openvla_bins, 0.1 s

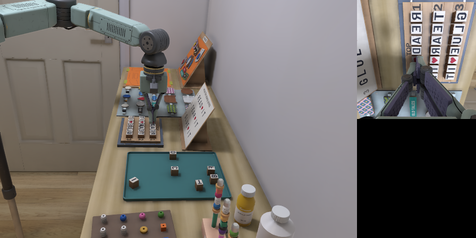R -85 -9 1014, -6 90 44, -100 -2 -10, 0. Base. Camera 493, 6 -89 -44

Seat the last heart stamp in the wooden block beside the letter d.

128 122 125 128 128 128 0 128 128 128
